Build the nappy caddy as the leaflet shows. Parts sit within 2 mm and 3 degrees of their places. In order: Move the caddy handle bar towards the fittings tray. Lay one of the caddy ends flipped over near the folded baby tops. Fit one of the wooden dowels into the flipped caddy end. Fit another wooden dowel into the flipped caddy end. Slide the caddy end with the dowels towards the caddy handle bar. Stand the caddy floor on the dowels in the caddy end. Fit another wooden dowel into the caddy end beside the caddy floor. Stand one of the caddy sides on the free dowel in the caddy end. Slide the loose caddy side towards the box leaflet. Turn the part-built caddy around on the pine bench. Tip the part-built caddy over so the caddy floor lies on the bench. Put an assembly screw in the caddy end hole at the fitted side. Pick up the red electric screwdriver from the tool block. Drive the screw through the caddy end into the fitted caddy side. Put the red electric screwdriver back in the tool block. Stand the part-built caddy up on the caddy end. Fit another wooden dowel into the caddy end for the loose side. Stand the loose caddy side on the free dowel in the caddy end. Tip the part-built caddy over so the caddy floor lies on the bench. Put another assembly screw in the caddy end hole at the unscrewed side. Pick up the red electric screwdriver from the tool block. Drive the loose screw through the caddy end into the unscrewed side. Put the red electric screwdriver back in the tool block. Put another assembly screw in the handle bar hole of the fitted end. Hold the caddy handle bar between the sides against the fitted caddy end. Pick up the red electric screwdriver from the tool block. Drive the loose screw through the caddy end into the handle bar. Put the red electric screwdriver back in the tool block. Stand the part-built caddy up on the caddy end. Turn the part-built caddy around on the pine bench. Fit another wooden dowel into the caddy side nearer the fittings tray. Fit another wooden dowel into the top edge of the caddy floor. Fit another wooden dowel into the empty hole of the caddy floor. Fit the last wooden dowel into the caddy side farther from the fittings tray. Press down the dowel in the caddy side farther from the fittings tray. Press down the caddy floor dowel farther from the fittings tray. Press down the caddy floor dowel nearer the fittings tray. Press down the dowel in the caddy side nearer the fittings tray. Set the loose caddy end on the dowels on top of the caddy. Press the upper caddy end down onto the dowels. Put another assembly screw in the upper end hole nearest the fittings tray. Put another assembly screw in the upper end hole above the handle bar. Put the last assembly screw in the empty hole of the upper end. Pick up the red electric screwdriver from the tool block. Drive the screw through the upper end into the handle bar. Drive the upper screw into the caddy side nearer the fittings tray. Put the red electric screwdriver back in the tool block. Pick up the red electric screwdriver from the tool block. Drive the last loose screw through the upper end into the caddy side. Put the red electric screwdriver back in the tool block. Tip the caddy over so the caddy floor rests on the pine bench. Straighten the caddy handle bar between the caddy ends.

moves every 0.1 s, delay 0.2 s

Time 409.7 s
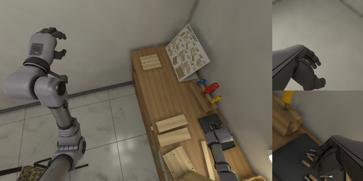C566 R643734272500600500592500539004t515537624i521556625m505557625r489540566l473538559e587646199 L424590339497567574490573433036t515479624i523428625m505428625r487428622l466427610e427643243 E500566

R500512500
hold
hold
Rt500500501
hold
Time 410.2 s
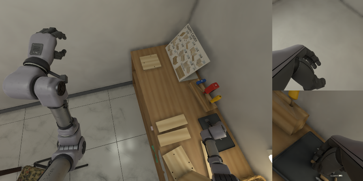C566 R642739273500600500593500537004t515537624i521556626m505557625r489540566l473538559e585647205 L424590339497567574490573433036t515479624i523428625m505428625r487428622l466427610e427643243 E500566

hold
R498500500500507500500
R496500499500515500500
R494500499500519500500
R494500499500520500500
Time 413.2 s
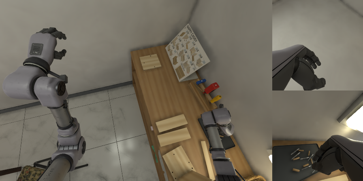C566 R634704268501600500585500448004t515537625i521556625m505557625r489540566l473538559e588646204 L424590339497567574490573433036t515479624i523428625m505428625r487428622l466427610e427643243 E500566

hold
hold
R500501500
R500505500e500505501 L500505500e500505499
R500513500e500513500 L500513500e500513499
R500520500e500520500 L500520500e500520499
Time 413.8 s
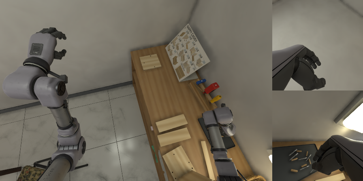C566 R634703268500600500585499447004t515537625i521556625m505557625r489540566l473538559e588645204 L424590339497567574490573433036t515479624i523428625m505428625r487428622l466427610e427643243 E500566

R500521500e501522500 L500521500e500522501
R500516500e501517500 L500516500e500517501
R500508500e501509500 L500508500e500509501
hold
hold
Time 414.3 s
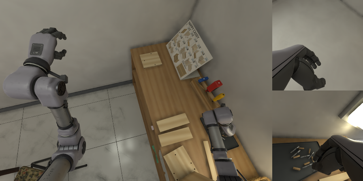C566 R634703268500600500585499447004t515537625i521556625m505557625r489540566l473538559e588645204 L424590339497567574490573433036t515479624i523428625m505428625r487428622l466427610e427643243 E500566

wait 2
Rt500499500i500503501m500499499
Rt499489502i501514503m500494494
Rt499471502i503532503m500484475
Rt500458499i504541499m500486459
Rt501461496i504534496m500494459
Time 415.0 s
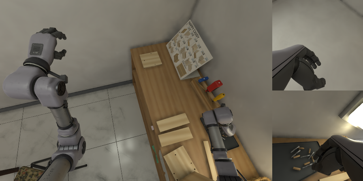C566 R634703268500600500585499447018t514527627i522570629m505549617r489540566l473538559e588645204 L424590339497567574490573433036t515479624i523428625m505428625r487428622l466427610e427643243 E500566

Rm500501475
hold
Rm500501496
hold
hold
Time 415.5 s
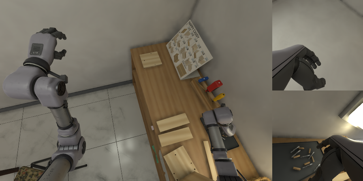C566 R634703268500600500585499447070t515488623i526604625m505543575r489540566l473538559e588645204 L424590339497567574490573433036t515479624i523428625m505428625r487428622l466427610e427643243 E500566

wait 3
R500514500t500508502i500495501
R500529500t500512502i499492501
R499539500t500514501i499489500
R499539500501501500500t500513496i499490500
R500533500t500510492i499490495
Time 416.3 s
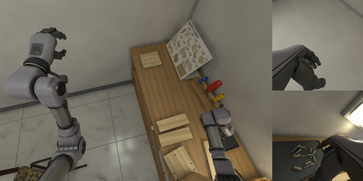C566 R634711268500600499585500447059t515496625i525598626m505543574r489540566l473538559e585647206 L424590339497567574490573433036t515479624i523428625m505428625r487428622l466427610e427643243 E500566

R500524500t500510488i499490491
R500513500t500509487i499489486
Rt500510491i499490488
Rt500510495i499490493
Rt500510499i499490498
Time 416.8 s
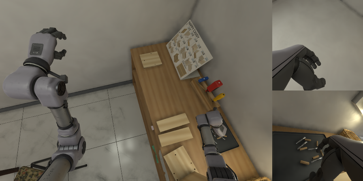C566 R634724268500600500584500446032t516514611i524580614m505543574r489540566l473538559e581648211 L424590339497567574490573433036t515479624i523428625m505428625r487428622l466427610e427643243 E500566

Rt500510500i499490500
Rt500510500i499490500
Rt500501499i500497498m500500499
Rt501509496i499489494m500500497r500500498l500500498
Rt500494500i500498500m500501500r500499500l500500501
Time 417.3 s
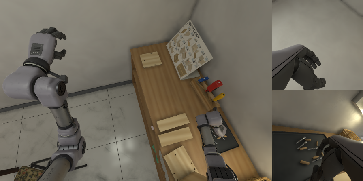C566 R634723268500600500584500446010t516529609i522564610m505543574r489540566l473538559e581648211 L424590339497567574490573433036t515479624i523428625m505428625r487428622l466427610e427643243 E500566

Rt500498501m500500501r500500501l500500501
Rt499499502r500500501l500500501
hold
Rt500505498i499495498
Rt500502500i500499500
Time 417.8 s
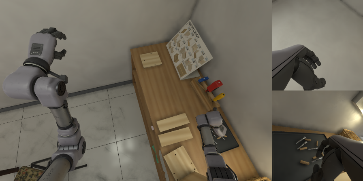C566 R634723268500600500584500446009t515529609i522562610m505543574r489540566l473538560e581648211 L424590339497567574490573433036t515479624i523428625m505428625r487428622l466427610e427643243 E500566

Rt500501500i500501500
hold
hold
hold
R502507504500499501500
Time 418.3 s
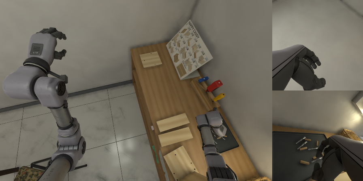C566 R634723268500600500584500446006t515531608i522562609m505543574r489540566l473538560e581648211 L424590339497567574490573433036t515479624i523428625m505428625r487428622l466427610e427643243 E500566

R504515506500497501500
R504520507
R503521505500498500500
R502519503
R501514501
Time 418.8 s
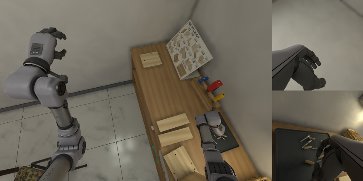C566 R636731270499600500586501449006t515531608i522562609m505543574r489540566l473538560e580647217 L424590339497567574490573433036t515479624i523428625m505428625r487428622l466427610e427643243 E500566

R500508500
hold
hold
hold
hold
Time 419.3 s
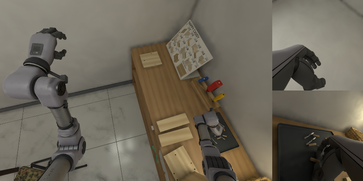C566 R636734271499600500586501449006t515532608i522562609m505543574r489540566l473538560e579647221 L424590339497567574490573433036t515479624i523428625m505428625r487428622l466427610e427643243 E500566

Ri500500501
hold
Rt501499501
hold
hold
